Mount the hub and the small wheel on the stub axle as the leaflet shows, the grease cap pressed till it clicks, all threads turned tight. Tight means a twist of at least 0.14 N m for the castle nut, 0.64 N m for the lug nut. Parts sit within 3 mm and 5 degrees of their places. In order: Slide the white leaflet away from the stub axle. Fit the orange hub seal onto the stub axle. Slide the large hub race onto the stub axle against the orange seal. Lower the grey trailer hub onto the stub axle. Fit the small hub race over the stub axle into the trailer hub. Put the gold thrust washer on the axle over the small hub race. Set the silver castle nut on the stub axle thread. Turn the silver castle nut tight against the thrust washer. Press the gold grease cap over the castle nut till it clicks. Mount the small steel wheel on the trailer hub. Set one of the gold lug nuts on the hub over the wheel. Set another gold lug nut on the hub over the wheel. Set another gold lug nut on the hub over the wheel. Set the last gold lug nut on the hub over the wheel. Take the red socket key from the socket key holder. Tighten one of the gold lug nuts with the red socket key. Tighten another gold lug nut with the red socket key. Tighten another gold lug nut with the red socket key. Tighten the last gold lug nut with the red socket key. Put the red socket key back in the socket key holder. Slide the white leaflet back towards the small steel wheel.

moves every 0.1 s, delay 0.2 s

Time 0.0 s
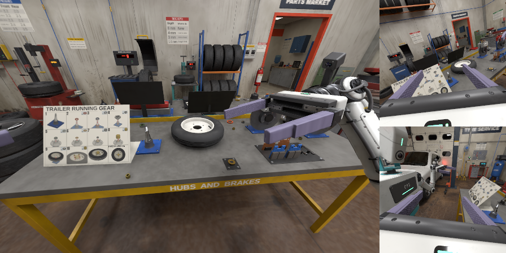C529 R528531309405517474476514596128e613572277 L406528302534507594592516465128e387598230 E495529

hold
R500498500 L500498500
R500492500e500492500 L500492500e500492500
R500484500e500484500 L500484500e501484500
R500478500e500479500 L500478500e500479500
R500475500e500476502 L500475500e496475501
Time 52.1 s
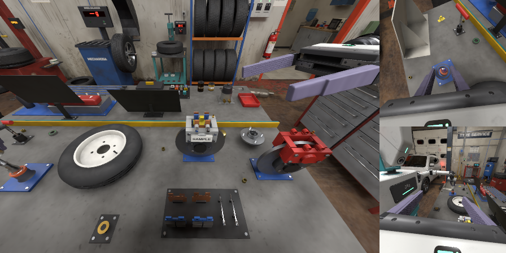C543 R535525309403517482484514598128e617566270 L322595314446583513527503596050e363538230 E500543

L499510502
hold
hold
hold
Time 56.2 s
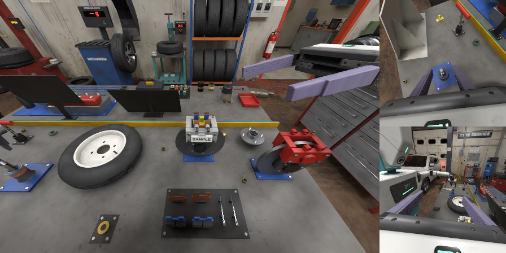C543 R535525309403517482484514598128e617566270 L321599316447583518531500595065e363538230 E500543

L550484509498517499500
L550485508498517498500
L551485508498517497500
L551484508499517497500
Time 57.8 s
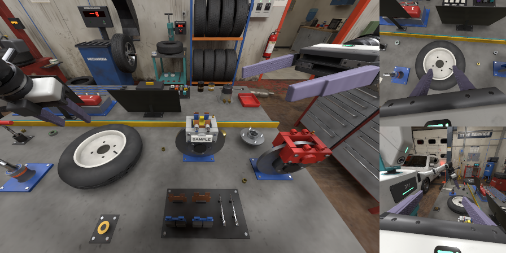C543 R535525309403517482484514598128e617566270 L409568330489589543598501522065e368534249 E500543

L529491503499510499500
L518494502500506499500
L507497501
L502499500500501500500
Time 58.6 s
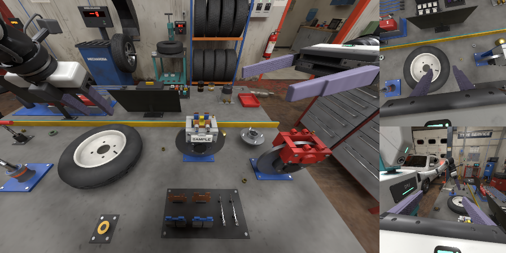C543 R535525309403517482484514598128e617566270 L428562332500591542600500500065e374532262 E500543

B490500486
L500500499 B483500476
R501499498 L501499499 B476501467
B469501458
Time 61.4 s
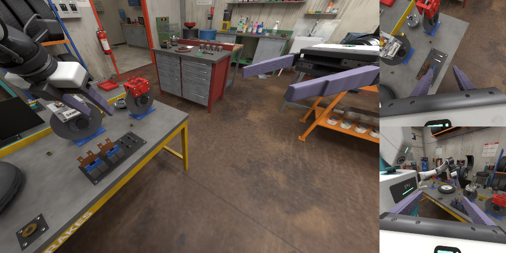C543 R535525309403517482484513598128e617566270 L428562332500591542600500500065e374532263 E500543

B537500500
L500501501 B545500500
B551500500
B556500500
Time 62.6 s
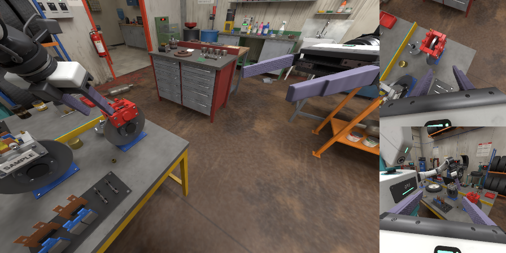C543 R535525309403517482484514598128e617566270 L428562332500591542600500500065e374532262 E500543

B557500500
B552500500
B546500501
B539500501
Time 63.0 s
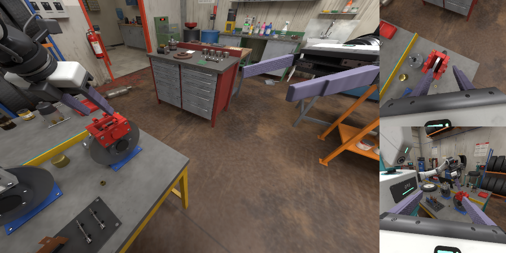C543 R535525309403517482484514598128e617566266 L428562332500591542600500500065e374532259 E500543

B531500500
B523500500
B514500500
B506500500
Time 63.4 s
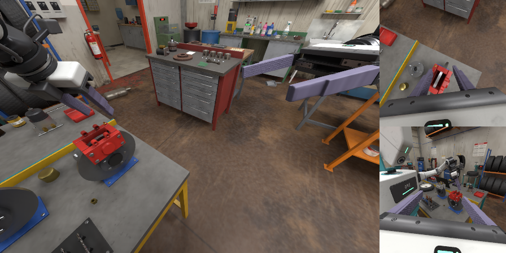C543 R535525309403517482484514598128e617566269 L428562332500591542600500500065e374532262 E500543

B501500504
B501500513
B503500523
L499501501 B506500533
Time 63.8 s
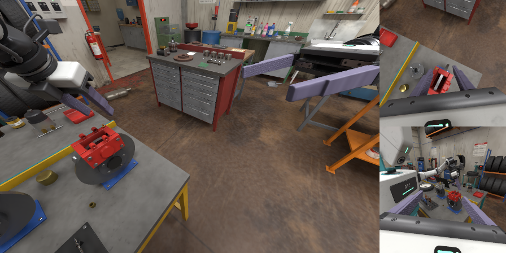C543 R535525309403517482484514598128e617566269 L428562332500591542600500500065e374532263 E500543

R499500501 L499501500 B507500542
B508500550
R499500500 L499500499 B509501558
B509501564
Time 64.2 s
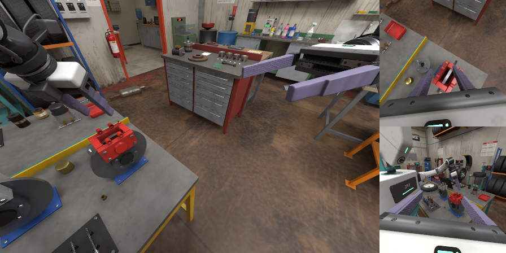C543 R535525309403517482484514598128e618566267 L428562332500591542600500500065e374532264 E500543

B510501569
R499500500 L500500500500499500500 B511501573
L500500500 B511501576
L499500500 B511500578
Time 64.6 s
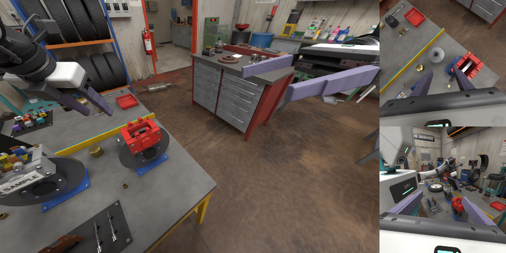C543 R535525309403517482484514598128e618566266 L428562332500591542600500500065e375532265 E500543

B511500579
B512501578
R500500500500500500500 B511501575
B511501572
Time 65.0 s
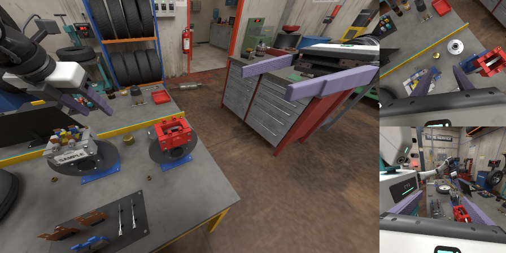C543 R534525309403517482484514598128e617566270 L427562332499591542600500501065e373532262 E500543

B510501567
B509501562
B508500555
L501500500 B507500547
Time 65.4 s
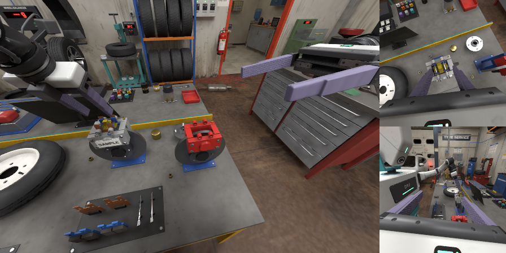C543 R534525309403517481484514598128e617566270 L428562331499591542600500501065e373532262 E500543

R501500499 B505500538
B504500529
L500500500 B503500520
R501500500 B502500510
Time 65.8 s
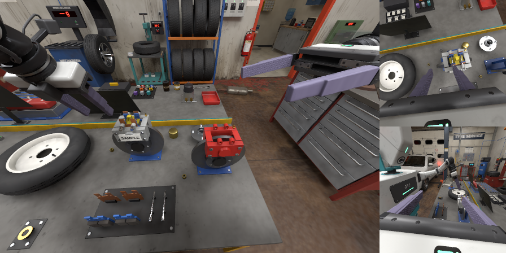C543 R534525309403517481484514598128e617566268 L428562332499591542600500501065e374532263 E500543

R502500500 L501500501500501500500
hold
hold
hold
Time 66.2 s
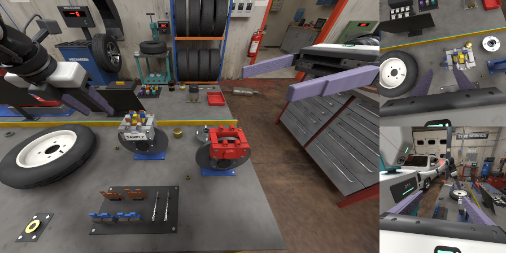C543 R535525309403517482484514598128e617566270 L428562332500591542600500500065e374532262 E500543

hold
R500501501
R498502503500500499500
R494505508499501497500
R490509514498502494500e499490507
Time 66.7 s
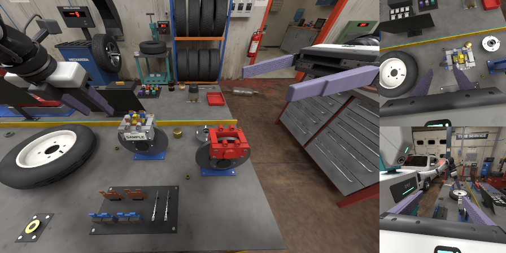C543 R535526309403517482484514598128e617566270 L428562332500591542600500500065e374532262 E500543

R487514519497503492500e499486509
R487518523497505489500e498484510
R486522527498506487500e496482512
R487525531498507485500e496479512
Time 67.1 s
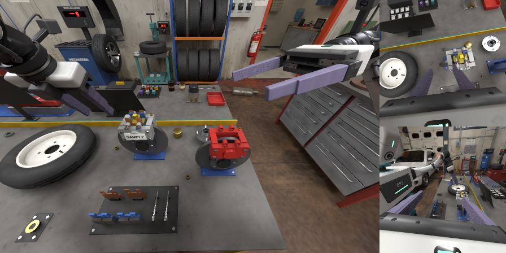C543 R530530316405527484489519598128e616562273 L428562332500591542600500500065e374532262 E500543

R491529533498508483500e496475512
R496531535500509482500e496474511
R502531537501510481500e496471510
R509530538501511480500e496471508
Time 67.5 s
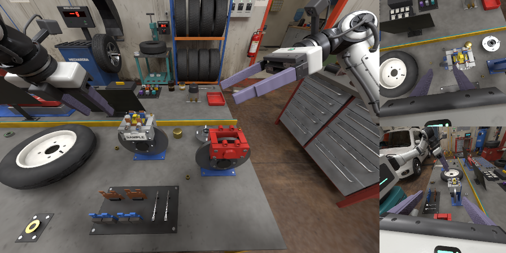C543 R525544332414551494507522597128e613550280 L428562332500591542600500500065e374532262 E500543

R516527537502512480500e496473506
R522523535503512481500e498474504
R526519532504512483500e498474502
R527514528504511485500e499478500
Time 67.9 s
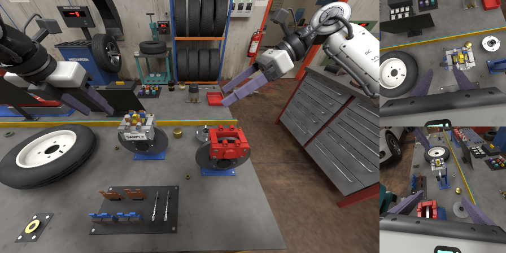C543 R530555346431572507526516595128e611541283 L428562332500591542600500500065e374532262 E500543

R526510524503509487500e498482500
R522506518503507489500e498485500
R517503512502505492500e499489499
R510501507501503496500
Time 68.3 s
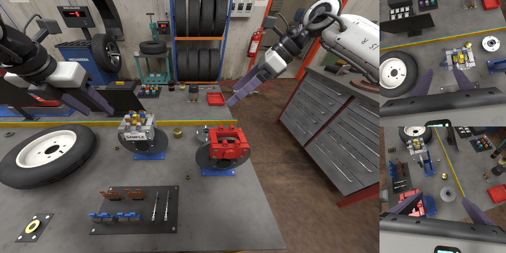C543 R542561358450584519542504591128e610531283 L428562332500591542600500500065e374532262 E500543

hold
hold
R500501500501500500460 L501500500500500500461
R500506501501500500460 L505503498500502500500
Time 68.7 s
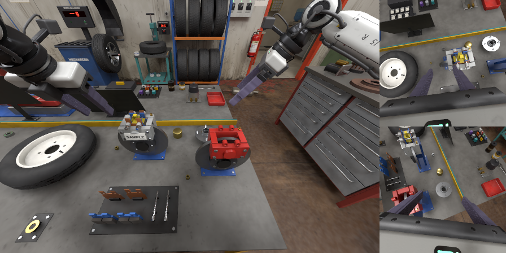C543 R545562360455587522546501589128e610528283 L428562332500591542600500500065e374532262 E500543

R500514503500500500460 L510506496500505500500
R499528505 L519511493501510500500
R498540508 L528516490501515500500
R499548509500500500460 L533518488501517500500
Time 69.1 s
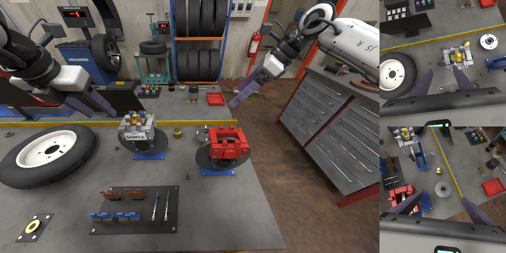C543 R545568362456587523546500589113e610531284 L433565330503590543600500492048e374533262 E500543

R499551510500500500460 L537517489502518500500
R499553511501500500460 L539510493502519500500
R499553511501500500473 L540501499501519500500
R499551510 L542496507501518500500
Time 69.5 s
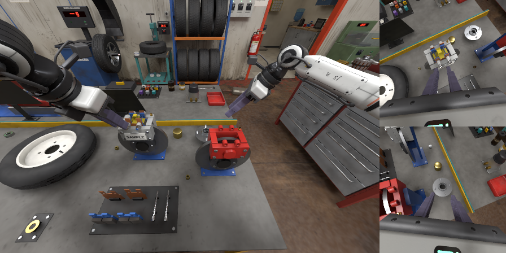C543 R544587365455587522545500589042e610538284 L446571326513589543595502469026e374535264 E500543

R498548510 L543495514501517500500e524496529
R494542510 L544498523501516499500e528496530
R490534508 L543503530501514499500
R490524506 L541510534501512498500
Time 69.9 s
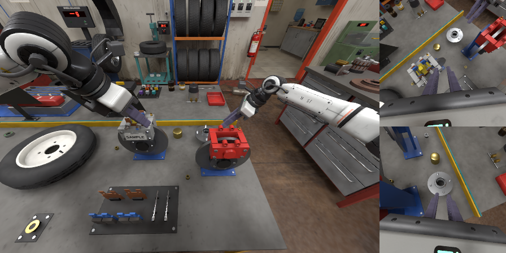C543 R543612370455587523545500589026e604550287 L468570332525589538581502442026e386534278 E500543

R493515504 L538517535501512498500
R496506502 L533526534501513498500
R499502500 L528533532501513498500
L523538531501512499500
